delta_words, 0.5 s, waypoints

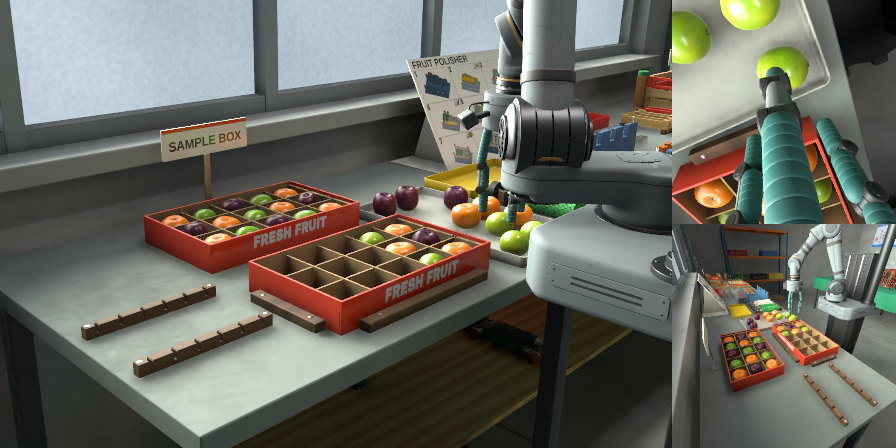R 296 403 1268, -1 100 -1, 90 0 -43, 62. Base. Camera 497, 0 33 95, 100 -1 0

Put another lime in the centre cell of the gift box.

R right 68 down 13 away 55 tipaway 1 ccw 8 B500500500
